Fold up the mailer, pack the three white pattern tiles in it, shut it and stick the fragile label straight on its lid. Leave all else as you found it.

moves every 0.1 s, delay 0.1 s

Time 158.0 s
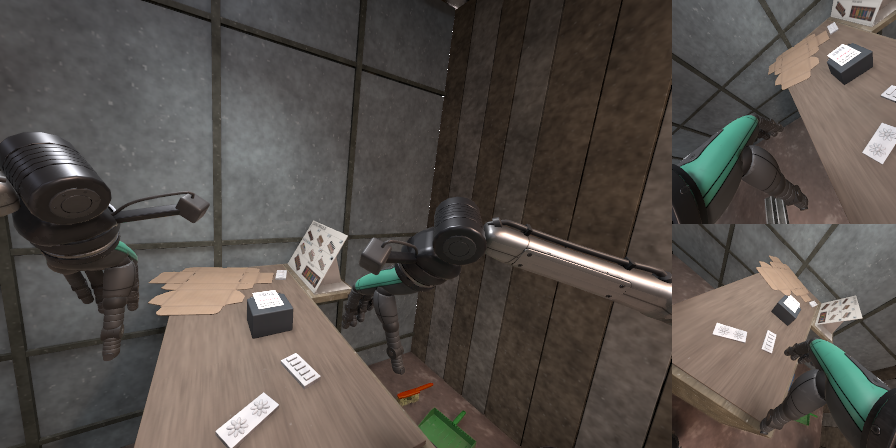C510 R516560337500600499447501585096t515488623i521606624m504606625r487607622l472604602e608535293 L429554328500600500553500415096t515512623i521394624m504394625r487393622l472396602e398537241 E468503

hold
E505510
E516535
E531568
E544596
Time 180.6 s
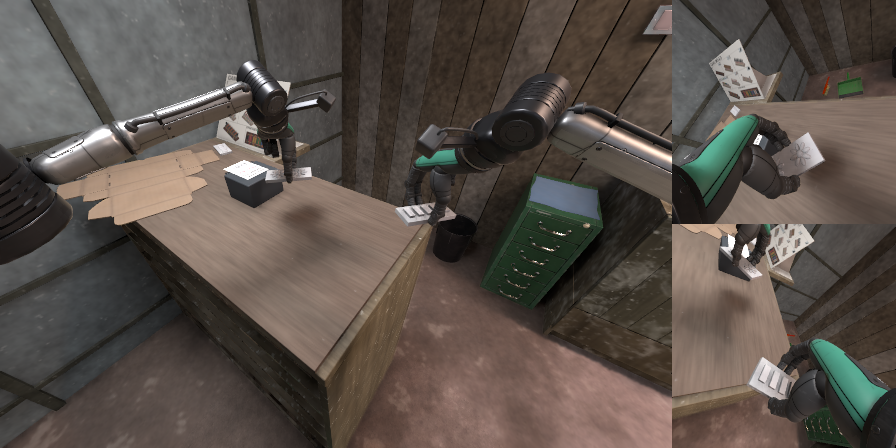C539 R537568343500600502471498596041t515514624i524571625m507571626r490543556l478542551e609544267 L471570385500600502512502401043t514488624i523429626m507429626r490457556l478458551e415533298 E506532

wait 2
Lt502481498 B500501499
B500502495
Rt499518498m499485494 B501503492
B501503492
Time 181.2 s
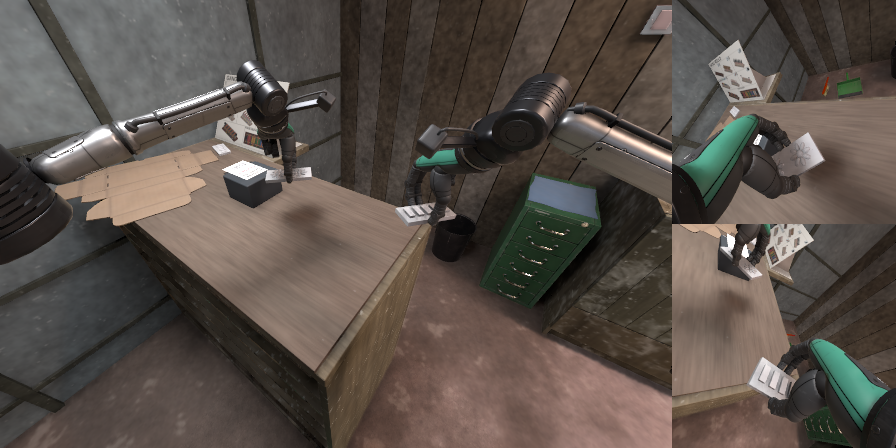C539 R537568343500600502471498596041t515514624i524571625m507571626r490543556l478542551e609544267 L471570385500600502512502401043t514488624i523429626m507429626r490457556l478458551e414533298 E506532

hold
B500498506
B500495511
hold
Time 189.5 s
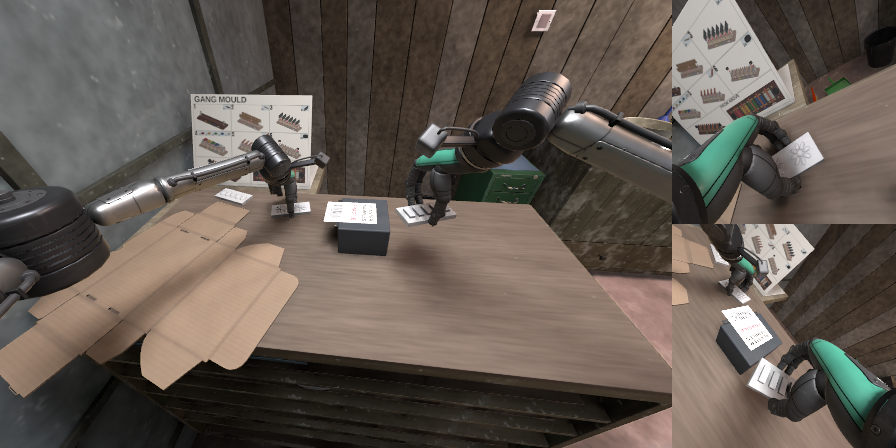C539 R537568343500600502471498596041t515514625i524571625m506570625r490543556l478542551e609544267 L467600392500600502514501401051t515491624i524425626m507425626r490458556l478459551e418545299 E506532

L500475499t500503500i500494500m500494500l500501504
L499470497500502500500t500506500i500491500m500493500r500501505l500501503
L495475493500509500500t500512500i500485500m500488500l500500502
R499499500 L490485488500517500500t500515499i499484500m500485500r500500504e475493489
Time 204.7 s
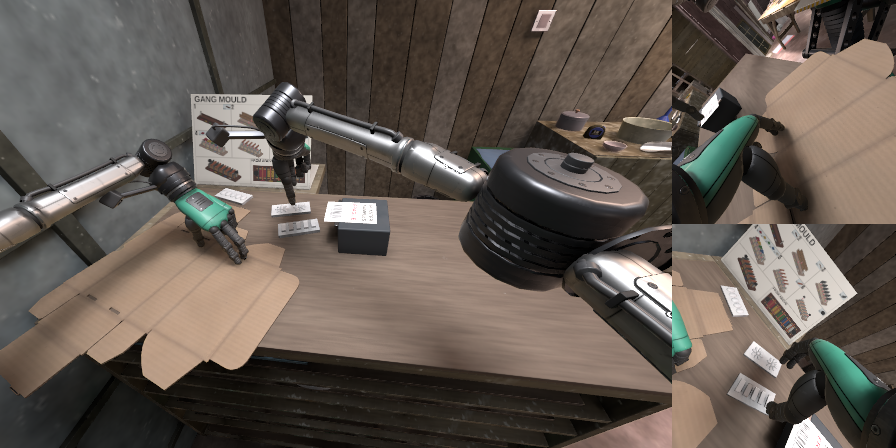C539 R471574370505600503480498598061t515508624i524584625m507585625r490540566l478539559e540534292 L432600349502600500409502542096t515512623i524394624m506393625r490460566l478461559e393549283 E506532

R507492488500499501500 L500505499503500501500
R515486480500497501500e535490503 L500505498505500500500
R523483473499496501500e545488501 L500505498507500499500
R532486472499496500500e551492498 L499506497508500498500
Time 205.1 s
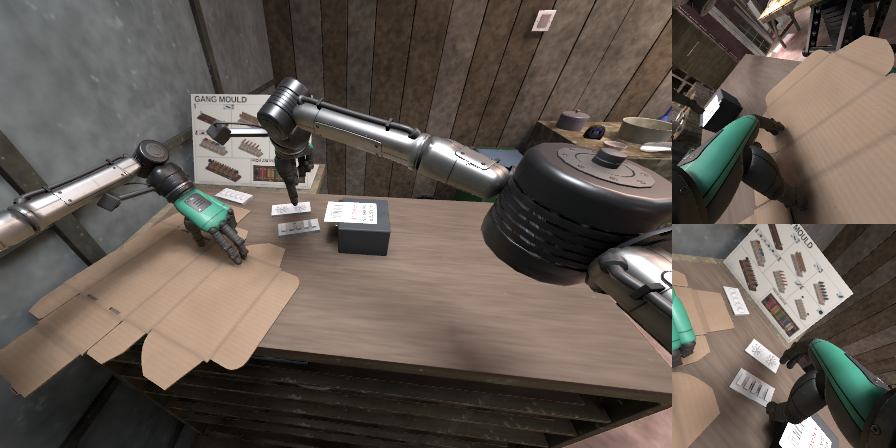C539 R474571366505600503479498598061t515508624i524584625m507585625r490540566l478539559e549533293 L432600349504600504409502542096t515512623i524394624m506393625r490460566l478461559e391549281 E506532

R540491473499496500500e554498495 L500506496508499498500
R546496477499496500500e555503491 L503506492507496499500
R550499479498495500500e555504486 L507506487505493499500t501499500
R552502480498495500500e553505482 L512507479503489500500t502499500
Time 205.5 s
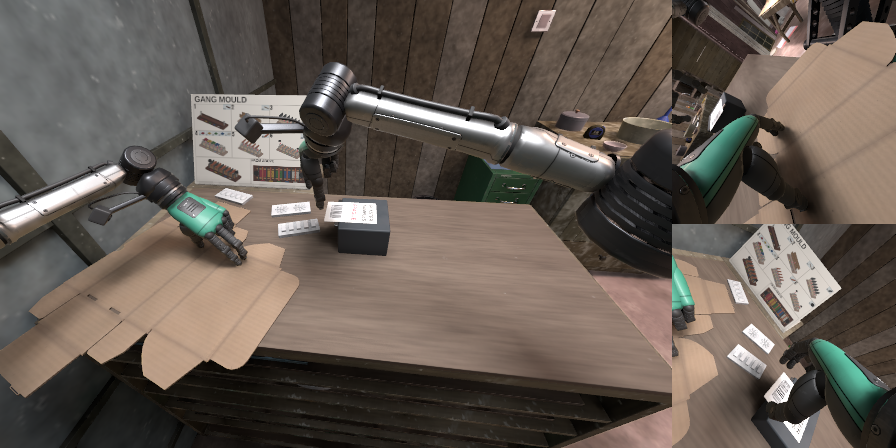C539 R489567355504600504473497596061t515508624i524584625m507585625r490540566l478539559e571531291 L432600348509599515408502540096t514513623i524394624m506395625r490460566l478461559e386549275 E506532

R552502480498495500500e551505478 L517506474501487501500
R551502480499495500500e549506474 L521506471500486502500m502497500
R551501480499495500500e547505470 L524506471499486502500t503499500
R552501480499496500500e544505467 L527506471499488501500t503498500i501500500
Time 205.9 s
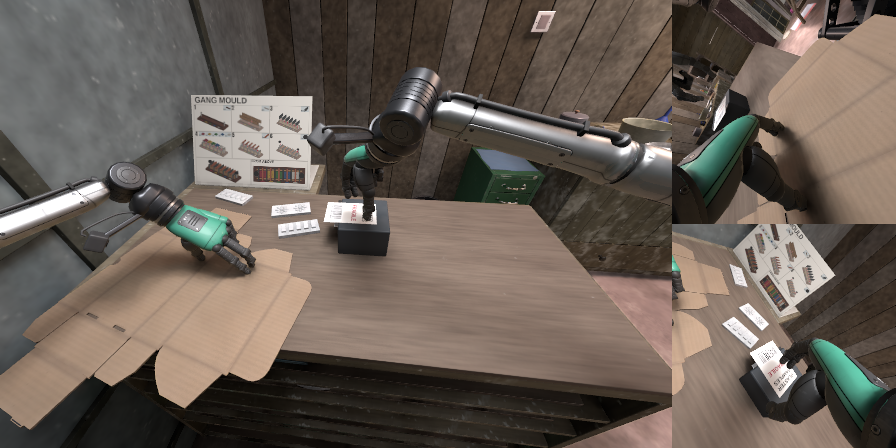C539 R510567347503600503467498594061t515508624i524584625m507585625r490540566l478539559e592533282 L438601339507598519403502524096t514512622i523394624m505394625r490460566l478461559e379547264 E506532

R552502480498496500500e542505463 L530506473499490501500t503497501
R552502481499495500500 L532506476499492501500t504496501
R551501481499495500500 L534506478499493501500m502499500
R551501481499495500500 L535506480499494501500
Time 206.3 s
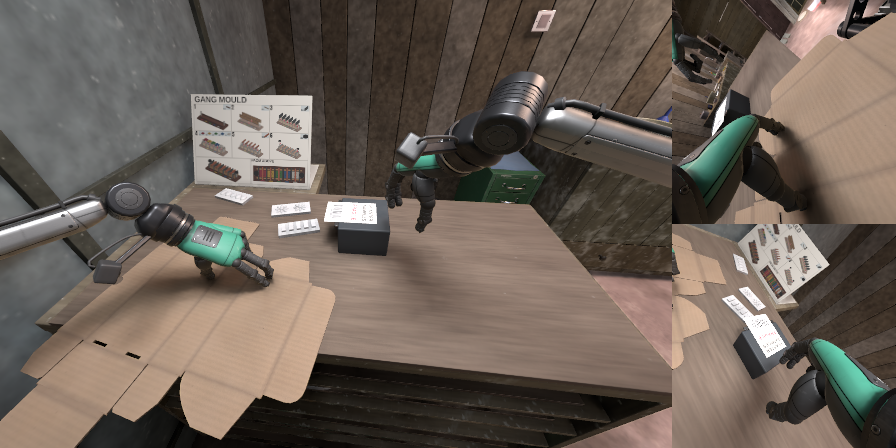C539 R532568338503600503461498592061t515508624i524584625m507585625r490540566l478539559e610535266 L450600329504598520400502509096t514512622i523395624m506393625r490460566l478461559e376545258 E506532

R551501481499496500500 L536506481499496501500i501499500m502500501
R552502481499496500500 L537506483499496500500
R552501481499496500500 L537506485499496500500m501501501
R551501481499495500500 L535507487499496501500t504498501
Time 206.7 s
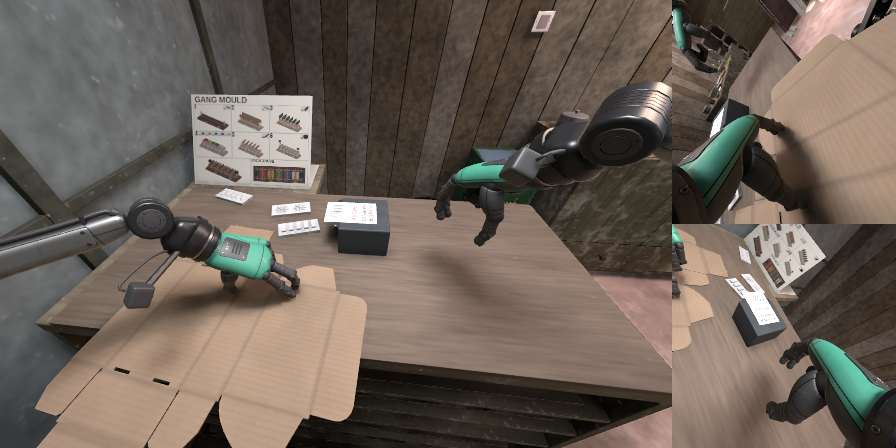C539 R553568330502600502455499589061t515508624i524584625m507585625r490540566l478539559e621537247 L464600322502598520400502502096t515511622i524395624m507392625r490460566l478461559e377546260 E506532

R551501481499495500500 L533507488499497501500
R552502481499496500500 L526507490499498501500t503497501e509505515
R552502480499496500500 L518507493i500498499
R552502480499496500500 L510507496499499501500m502496500
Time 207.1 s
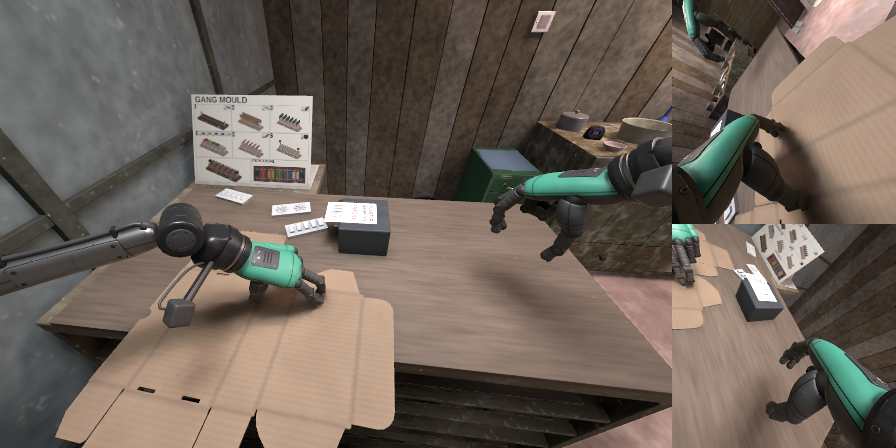C539 R574569322502600502449499586061t515508624i524584625m507585625r490540566l478539559e626537228 L476600318502598520400502497096t516513622i524395625m506396626r490460566l478461559e380549266 E506532

R551501481499496500500 Lt502496501m502495500
R551501481499495500500 Lt502496501i501496499
R551501481499495500500 Lm502497499
R552502480499496500500e498501478 Li501496498
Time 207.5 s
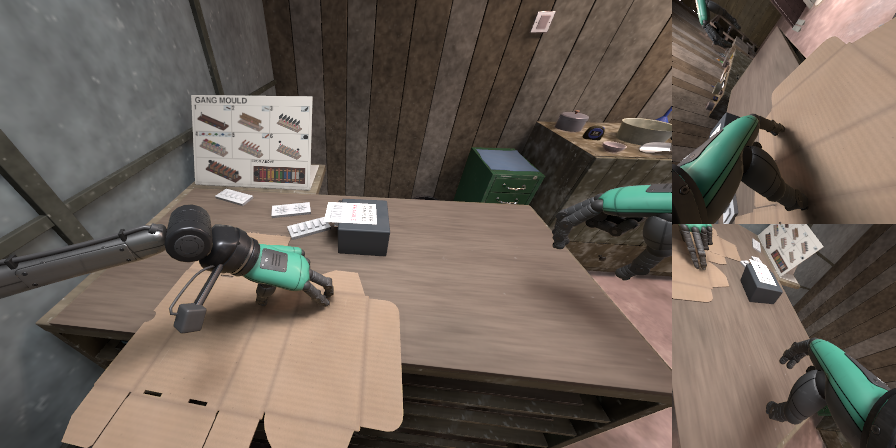C539 R595569313501600501443499582061t515508624i524584625m507585625r490540566l478539559e626535213 L479600317501598520400502496096t516512622i523396625m507393626r490460566l478461559e381549268 E506532

R551502480499496500500
R548501481499496500500 Lm501499500
R544501483499496500500 Lt502496501
R533501488499497500500 Lm500500501
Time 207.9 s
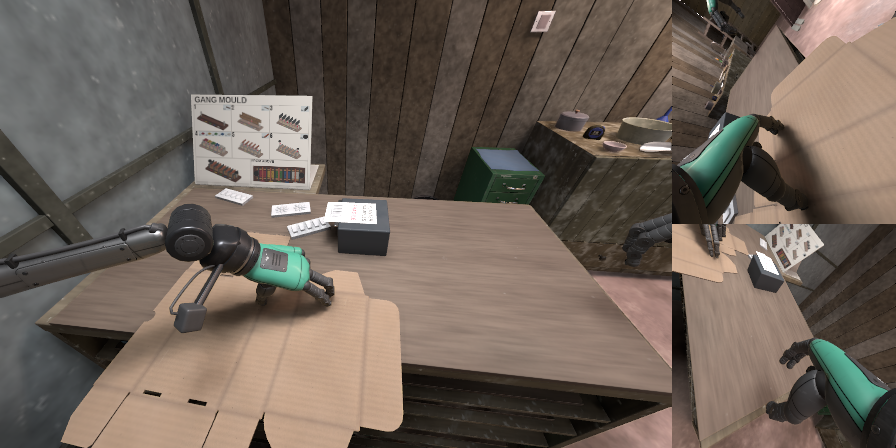C539 R615570305500600501438499579061t515508624i524584625m507585625r490540566l478539559e625535205 L479600317500598520400501496096t516512622i524393623m507392624r490460566l478461559e381549268 E506532

R521502492499498500500 Li500501500
R510501497 Lm500501501
R504501500 Li500503501
R501500501 Lt502496501i500505502m500502501
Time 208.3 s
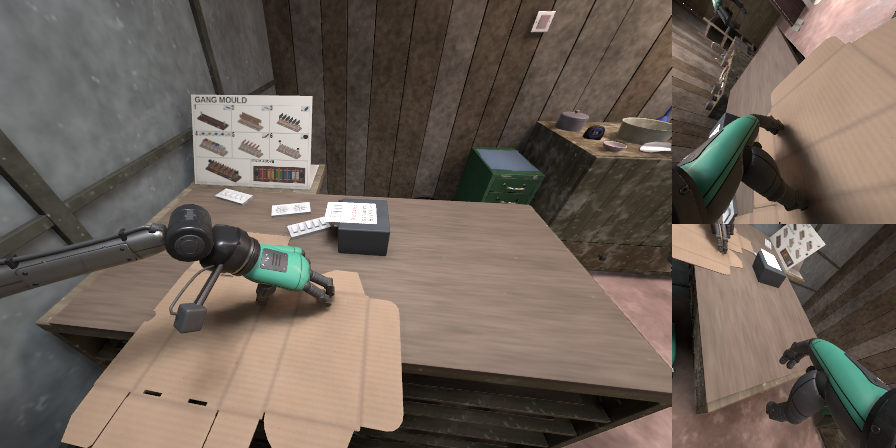C539 R626570301499600500436499577061t515508624i524584625m507585625r490540566l478539559e625535204 L479600317501598520400502496096t515512622i524393623m507392625r490460566l478461559e381549268 E506532

Li499507503
R500500501 Li499509503
L500506500i499510503m500502501
hold
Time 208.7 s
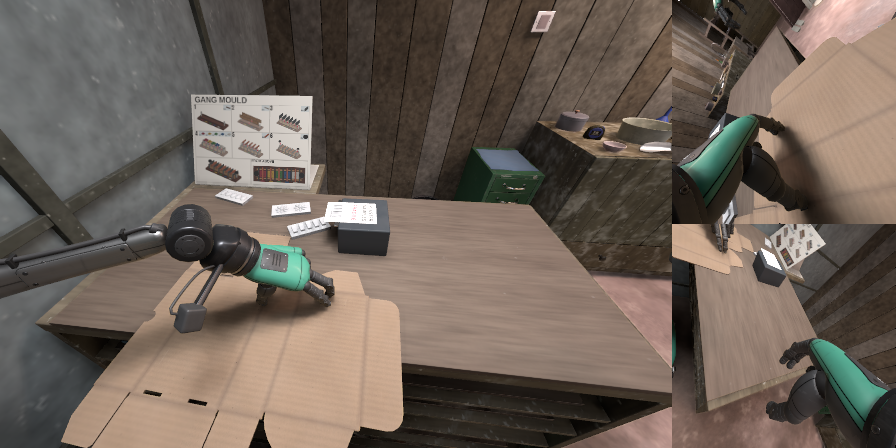C539 R626570301500600500436500577061t515508624i524584625m507585625r490540566l478539559e625535204 L479600317501598520400502496096t515512622i523396625m506393625r490460566l478461559e381549268 E506532

Li500510503
hold
R499500501 Li500509502
hold
Li500507501
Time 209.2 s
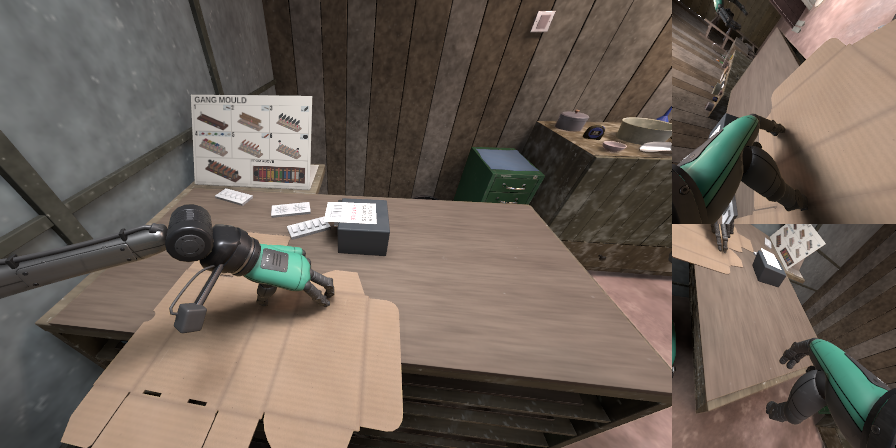C539 R626570301500600500436500577061t515508624i524584625m507585625r490540566l478539559e625535204 L479600317502598520400502496096t515512622i523398626m506394626r490460566l478461559e381549268 E506532

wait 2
Li500508502m500500499
Li500509502
Li500510503
Li500511503
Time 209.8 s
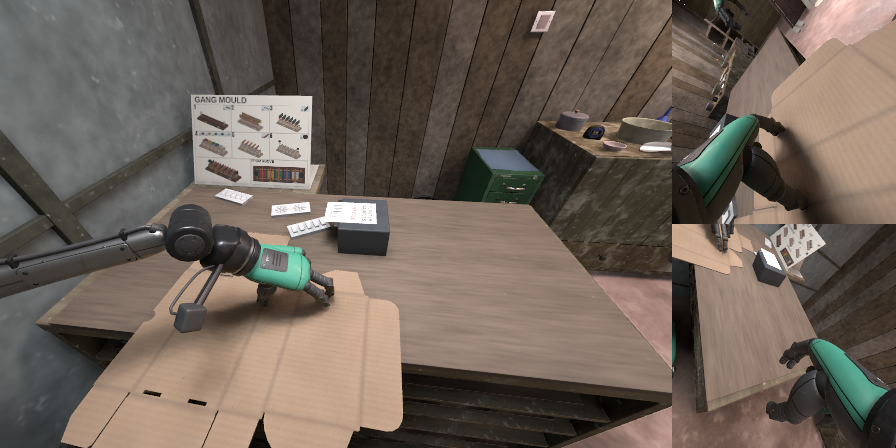C539 R626570301500600500436500577061t515508624i524584625m507585625r490540566l478539559e625535204 L479600317502598520400502496096t515512622i523397625m506394625r490460566l478461559e381549268 E506532

Li500512503
hold
Li501511502
hold
hold
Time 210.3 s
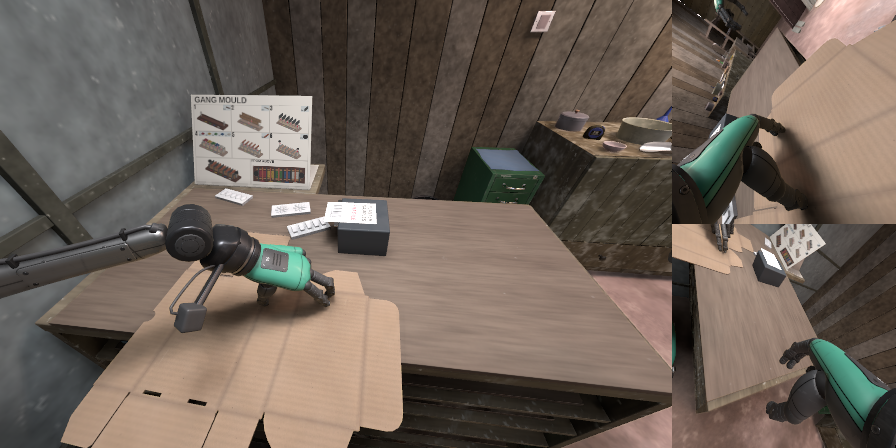C539 R626570301500600500436500577061t515508624i524584625m507585625r490540566l478539559e625535204 L479600317502598520400503496096t515512622i523398625m506394625r490460566l478461559e381549268 E506532

hold
Li500511503
Li500512503
Li501511502
Li501510502
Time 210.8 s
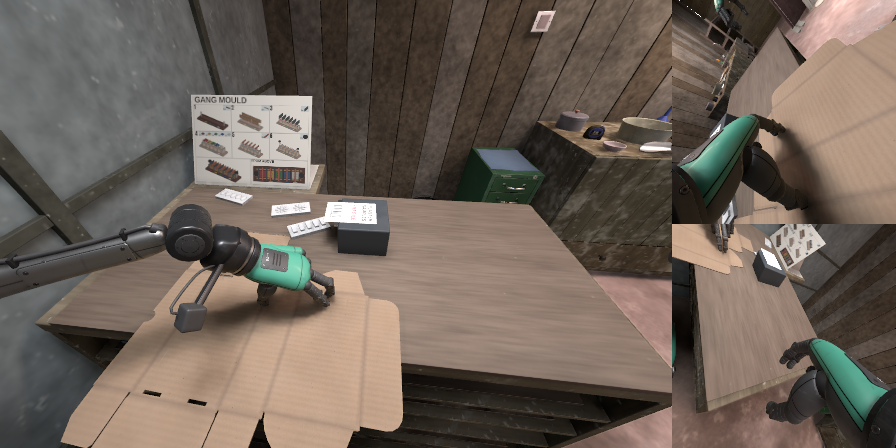C539 R626570301500600500436500577061t515508624i524584625m507585625r490540566l478539559e625535204 L479600317502598520400502496096t515511623i523398626m506394625r490460566l478461559e381549268 E506532

Lt501497500
hold
hold
Lt501497501
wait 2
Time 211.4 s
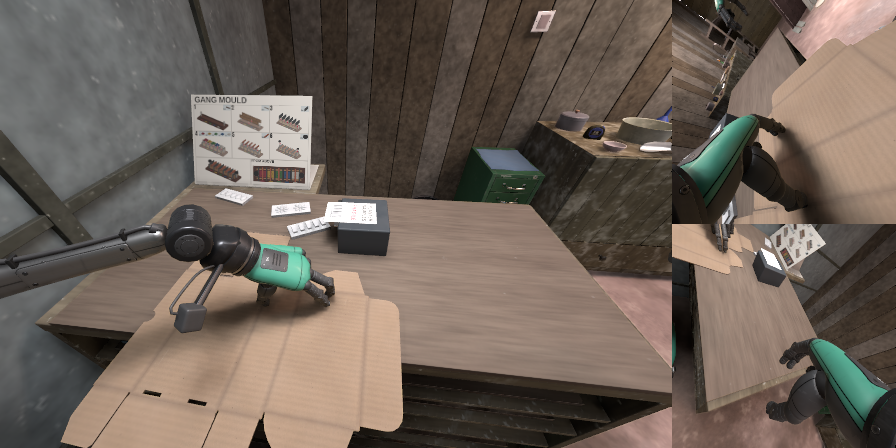C539 R626570301500600500436500577061t515508624i524584625m507585625r490540566l478539559e625535204 L479600317502598520400503496096t516510622i523398625m506394625r490460566l478461559e381549268 E506532

L498507500
L499508499499500501500
L501508497499500500500
L506508493499499500500
L514508487499498500500i501509502
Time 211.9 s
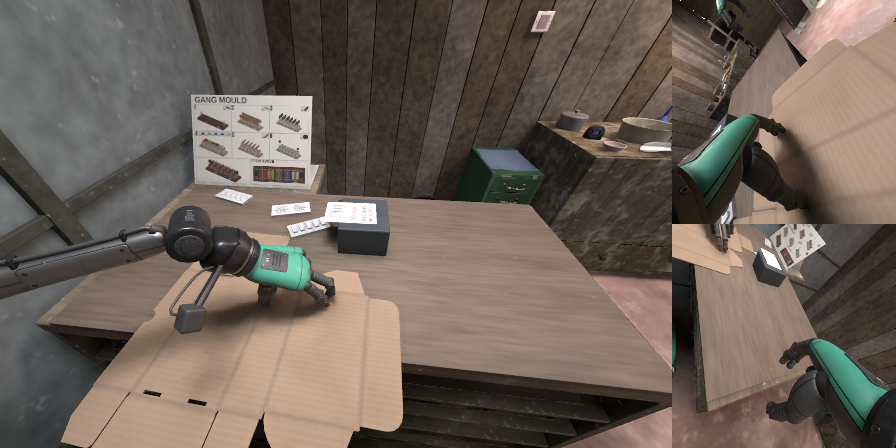C539 R626570301500600500436500577061t515508624i524584625m507585625r490540566l478539559e625535204 L480600316503598520400504496096t514511622i523400626m506394625r490460566l478461559e381549268 E506532

R500500501 L522509481499497501500
L528509477499497501500i503507501
L530508477499496501500t505496501
L531508478499494502500t506495501
